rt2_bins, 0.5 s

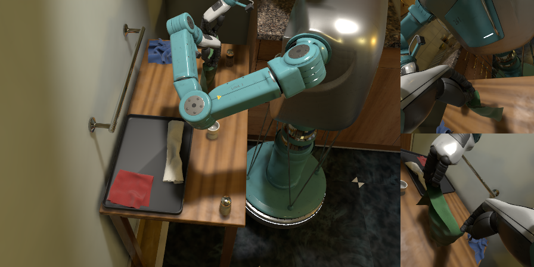R 416 -70 241, 0 0 -100, 82 58 0, 0, tips 9 53 119, 19 43 121, 2 58 126. L 376 83 240, 0 0 -100, 55 83 0, 0, tips 18 -45 122, 25 -56 126, 4 -51 124. Base. Camera 83 983 1107, 20 -56 -81, -94 -34 0

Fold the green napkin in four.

0 115 124 127 128 128 135 255 128 128 128 128 128 128 128 128 128 114 124 116 127 128 78 253 128 128 128 128 128 128 128 128 128 128 128 128
